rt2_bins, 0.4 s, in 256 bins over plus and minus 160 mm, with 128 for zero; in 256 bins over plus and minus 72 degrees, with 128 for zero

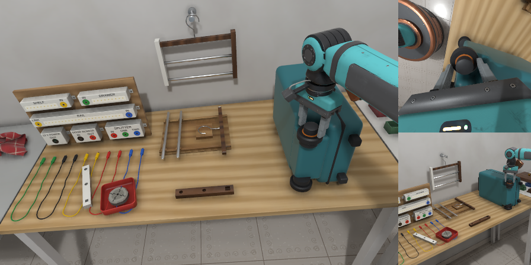R 601 -60 1042, 0 0 -100, 99 14 0, 56. Camera 160 393 1570, 72 -22 -66, -39 -91 -12

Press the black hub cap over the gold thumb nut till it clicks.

0 128 128 160 128 128 128 125
